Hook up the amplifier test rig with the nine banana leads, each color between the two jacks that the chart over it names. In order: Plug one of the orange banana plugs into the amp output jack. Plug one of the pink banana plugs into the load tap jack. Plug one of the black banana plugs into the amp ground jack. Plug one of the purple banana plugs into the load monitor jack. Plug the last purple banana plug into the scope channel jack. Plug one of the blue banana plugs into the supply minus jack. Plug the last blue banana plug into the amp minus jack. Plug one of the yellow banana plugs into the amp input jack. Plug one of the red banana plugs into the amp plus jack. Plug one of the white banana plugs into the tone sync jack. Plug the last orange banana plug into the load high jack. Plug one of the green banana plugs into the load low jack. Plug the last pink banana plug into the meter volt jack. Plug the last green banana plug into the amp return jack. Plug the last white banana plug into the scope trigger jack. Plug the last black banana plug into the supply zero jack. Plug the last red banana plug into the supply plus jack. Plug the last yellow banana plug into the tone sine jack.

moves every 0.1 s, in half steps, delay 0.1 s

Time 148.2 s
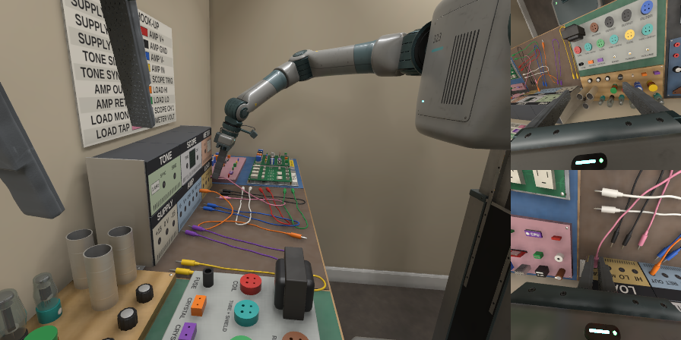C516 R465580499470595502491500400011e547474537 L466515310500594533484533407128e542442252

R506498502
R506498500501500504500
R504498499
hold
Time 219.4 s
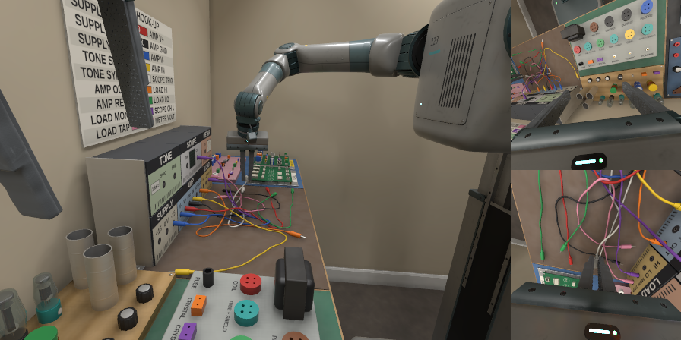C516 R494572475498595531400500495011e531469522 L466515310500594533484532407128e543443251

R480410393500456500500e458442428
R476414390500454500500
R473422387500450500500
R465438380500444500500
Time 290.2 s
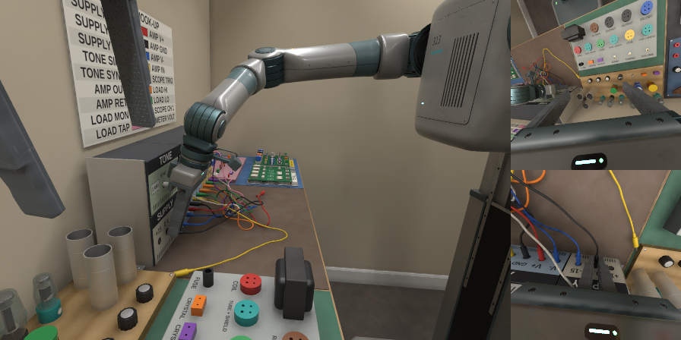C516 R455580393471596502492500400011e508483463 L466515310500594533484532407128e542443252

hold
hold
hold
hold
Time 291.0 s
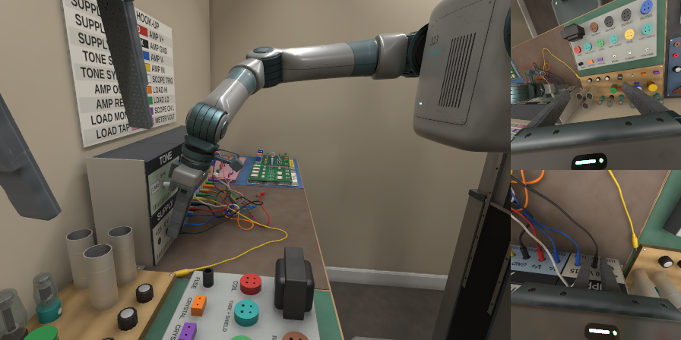C516 R455580393470595502492500400021e508482463 L466515310500594533484533407128e543443251

R503494503
R508474502
R516448500
R527412499
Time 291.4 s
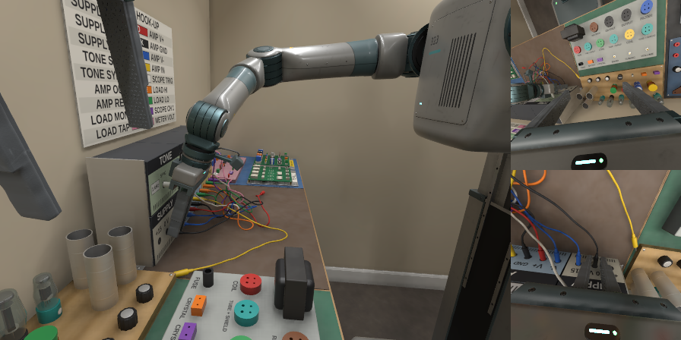C516 R456579393470595503491500400021e508482463 L465515310500594533484533407128e543443251

R538384498
R544366498
R548360501501502498500
R553368517501514498500
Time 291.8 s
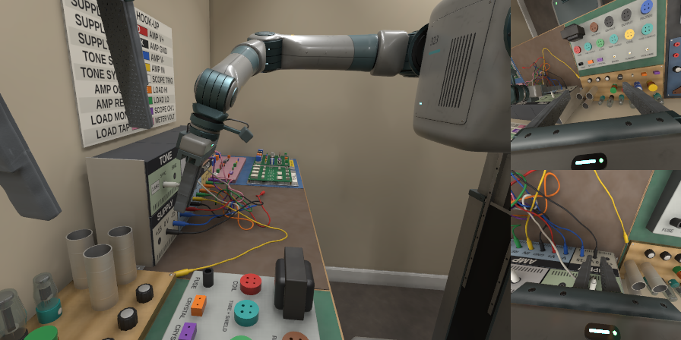C516 R461561392470595502491500400021e508471467 L466515310500594533484533407128e543443251

R558386537501528498500
R563430571500550500500e513444543
R566474601500568500500e513470551
R564510623500580500500e514496564
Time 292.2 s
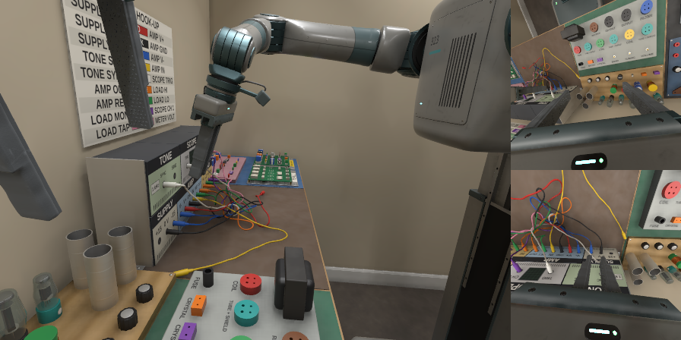C516 R470545398471595507475499403021e509458472 L466515310500594533484533407128e543443251

R561526633501586498500e514510568
R560532637501586498500e516520571
R560534635502586499500e519518574
R562538635502584501500
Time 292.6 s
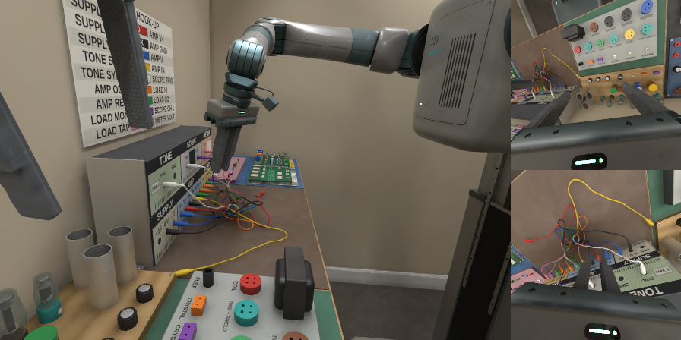C516 R480549419477595519433499425021e512458484 L465515310500594533484533407128e543443251

R563540633502582501500
R563544633500578500500
R561548633501574498500
R561554631501570498500
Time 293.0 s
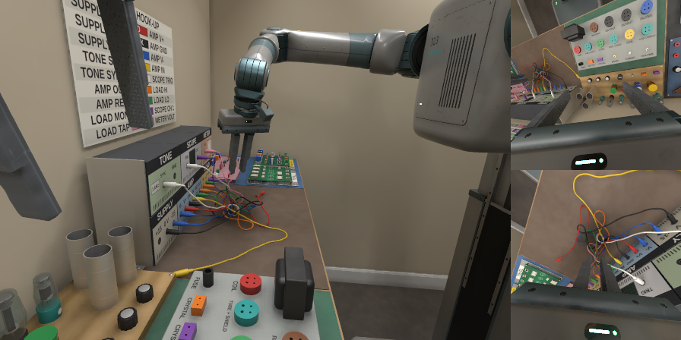C516 R490556440488595528407499462021e517462498 L466515310500594533484533407128e543443251

R559556630502568499500e546536587
R560556629502568501500
R559554626502566501500
R555548615500560500500
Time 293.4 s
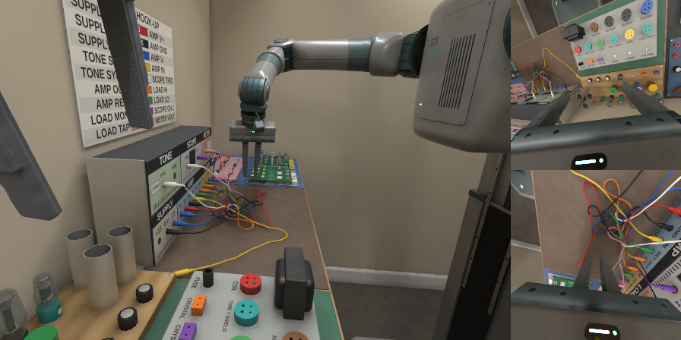C516 R499565461500595531400500500021e525468513 L466515310500594533484533407128e543443251

R549544601500552500500
R538532575500540500500
R524522550500526500500
R513510527500514500500
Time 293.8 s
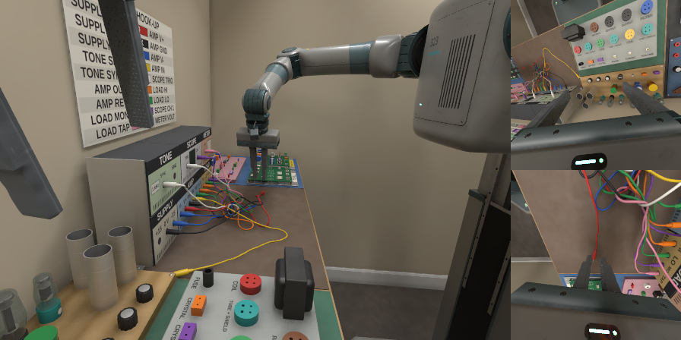C516 R507572476508595529404500528021e535473526 L466515310500594533484532407128e543443251

R506504514
hold
R503500503
hold
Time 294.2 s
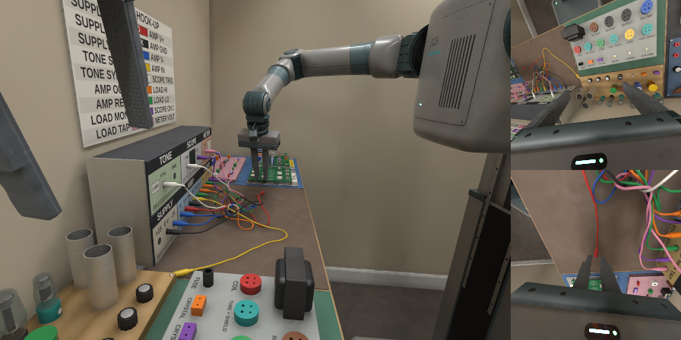C516 R508573479510595529405500532021e538474529 L466515310500594533484533407128e543443251

hold
R504518509
R504538516500498500500
R506562522e501530498
R506572522500496500500
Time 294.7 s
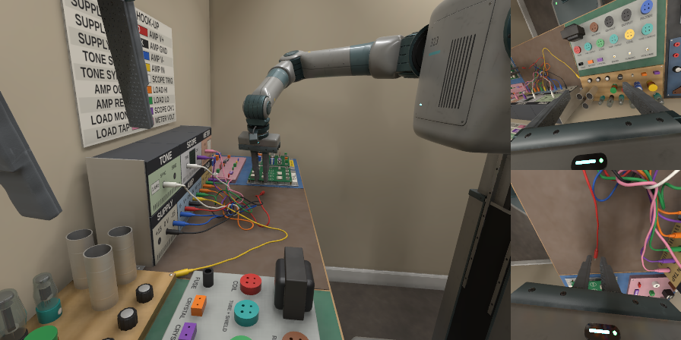C516 R508576480510595529405500532021e538475529 L466515310500594533484533407128e543443251

R505566518
R505556514
R502538509
R504526507
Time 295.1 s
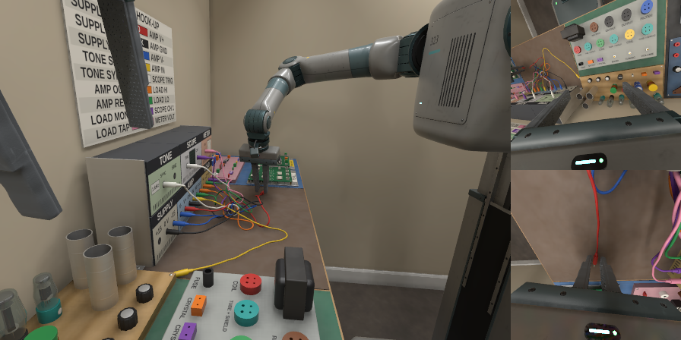C516 R509587483510595529405500531021e538481529 L466515310500594533484532407128e543443251

R503514503
R503508503
hold
hold
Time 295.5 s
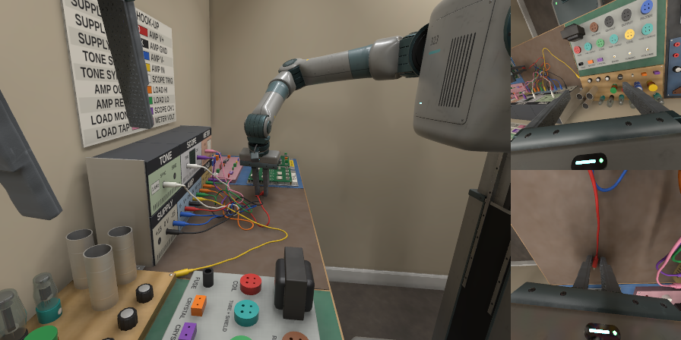C516 R509590484509595529405500530021e538483529 L466515310500594533484532407128e543443251

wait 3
R501502502
hold
hold
R501502502500500500479
hold
R501502502
hold
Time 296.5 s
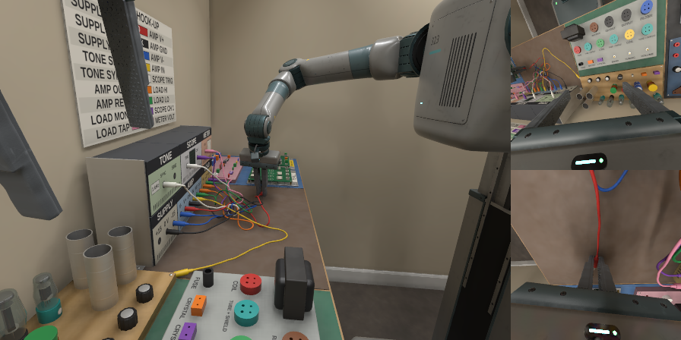C516 R509590484509595529405500530011e539483529 L466515310500594533484533407128e543443251

R500498500
R498480493502498501500
R495458480502496501500
R487436449502484501500
R479426419500470500500
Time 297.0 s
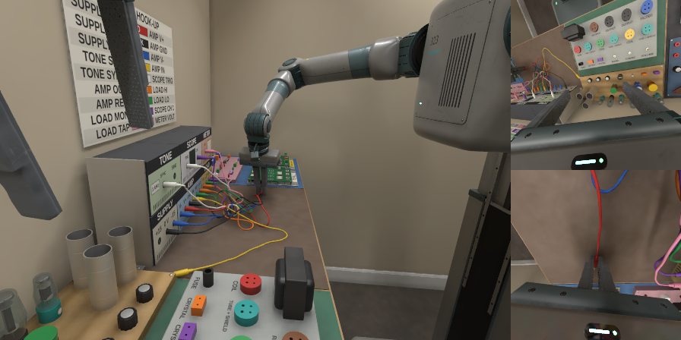C516 R509588483509595530404500530011e538482528 L465515310500594533484532407128e543443251

R471426394502456501500e435456426
R468428383502450499500
R465432378502446499500
R466432376502446499500
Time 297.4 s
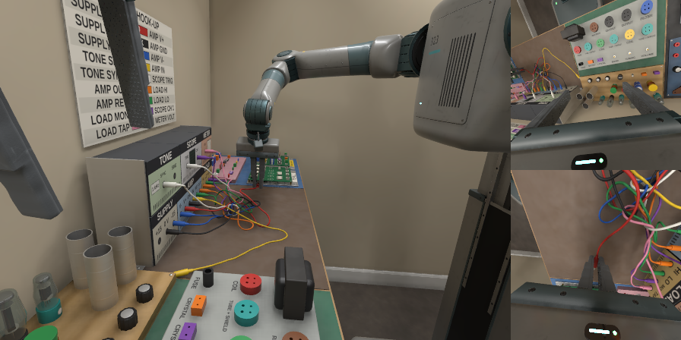C516 R504576468503595532400500510011e529475519 L466515310500594533484532407128e543443251

R466432376502446501500
R466432376502446501500
R466436376501444502500
R465438372501440502500e458458395
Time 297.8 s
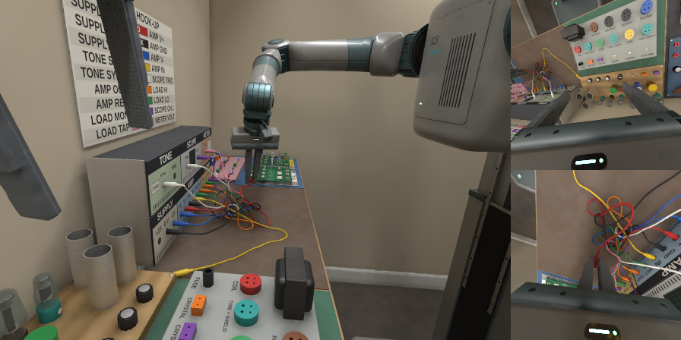C516 R498566448493594533402500480011e519469503 L466515310500594533484532407128e543443251

R465444370503436503500e463456392
R464448366503432503500
R467454364503428503500
R467454362501426502500
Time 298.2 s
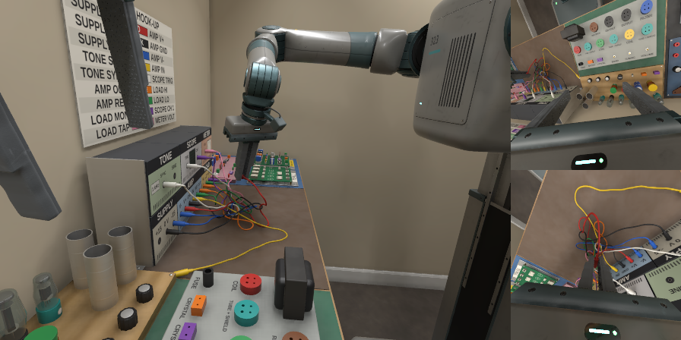C516 R491556427481594530415500447011e512462486 L466515310500594533484532407128e543443251

R467456364501424502500
R465458364501424502500
R460468367501422504500
R456482374501424504500
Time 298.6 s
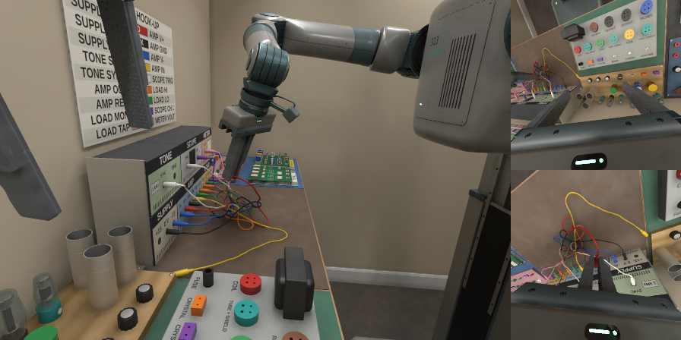C516 R485549405470593521444501417011e509457471 L466515310500594533484532407128e543443251

R453510400499438504500
R452538433499456504500
R456562463499474502500
R458574480498484501500
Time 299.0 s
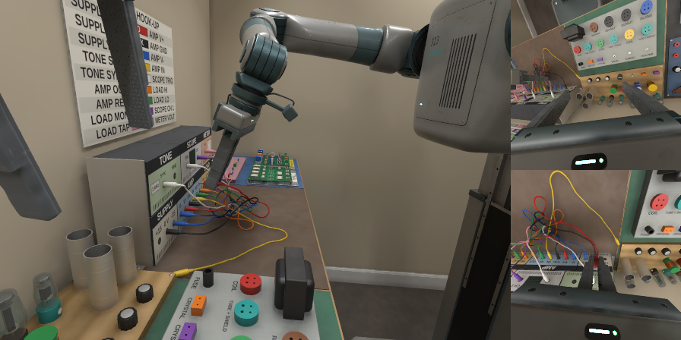C516 R477549387463592509477501403011e508459461 L466515310500594533484533407128e543443251

R460578489498490501500
R462580494499492502500
R462578494499492502500e497554481
R462578494499492502500
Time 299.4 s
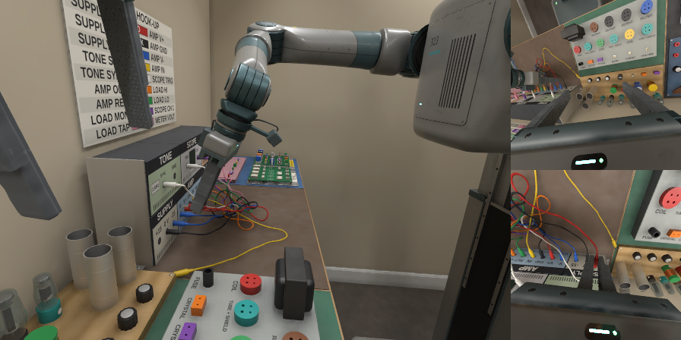C516 R470562384462592506485500401011e507468458 L466515310500594533484532407128e543443251

R462576494
R466572495499494502500
R472556496
R482540497499496502500
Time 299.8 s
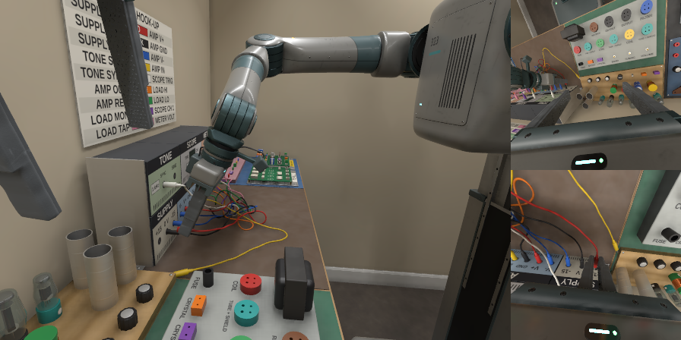C516 R464575383462592505489500401011e507476455 L466515310500594533484533407128e543443251

R490522499
R496512499500498500500
hold
hold
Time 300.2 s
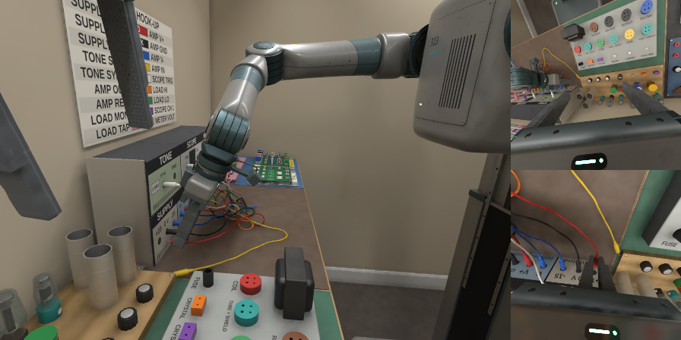C516 R461581382461592504491500400011e507481454 L466515310500594533484533407128e543443251

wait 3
R503496503
R503494503
hold
hold
